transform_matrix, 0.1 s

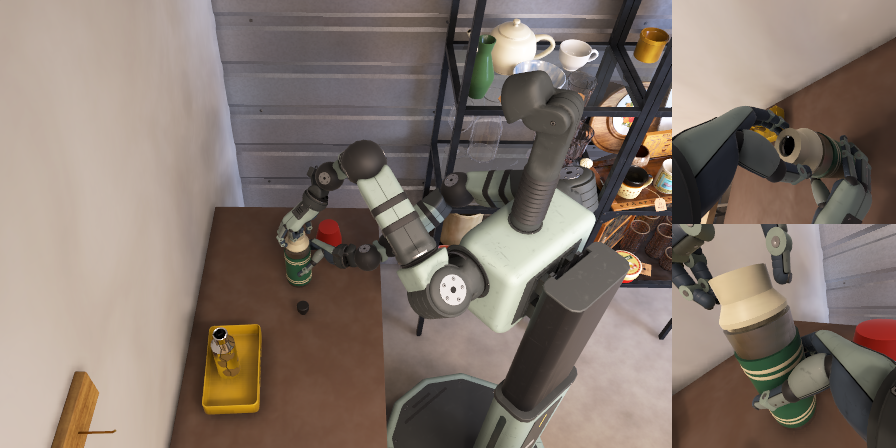R 524 245 74, 30 86 -41, 94 -33 1, 68, tips 13 -2 105, 18 82 107, 3 75 107, -10 76 103. L 520 243 181, 0 0 -100, -13 -99 0, 57, tips 13 -5 104, 20 -74 105, 6 -75 105, -8 -33 55. Base. Camera -346 823 1425, 51 -42 -76, -64 -77 0
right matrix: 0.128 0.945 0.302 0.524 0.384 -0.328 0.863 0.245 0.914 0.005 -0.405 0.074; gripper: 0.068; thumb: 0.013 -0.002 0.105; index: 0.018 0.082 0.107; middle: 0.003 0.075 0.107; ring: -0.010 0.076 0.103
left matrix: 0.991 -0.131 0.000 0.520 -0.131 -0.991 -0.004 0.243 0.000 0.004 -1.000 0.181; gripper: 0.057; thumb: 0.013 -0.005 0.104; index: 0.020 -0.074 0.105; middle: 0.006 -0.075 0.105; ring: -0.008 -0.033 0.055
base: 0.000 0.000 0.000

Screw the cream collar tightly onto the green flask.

right matrix: 0.130 0.945 0.301 0.524 0.387 -0.328 0.862 0.245 0.913 0.004 -0.409 0.073; gripper: 0.053; thumb: 0.011 0.025 0.106; index: 0.018 0.071 0.108; middle: 0.003 0.063 0.105; ring: -0.010 0.070 0.103
left matrix: 0.991 -0.132 -0.001 0.520 -0.132 -0.991 -0.004 0.243 -0.001 0.004 -1.000 0.181; gripper: 0.055; thumb: 0.013 -0.007 0.104; index: 0.020 -0.072 0.105; middle: 0.006 -0.073 0.105
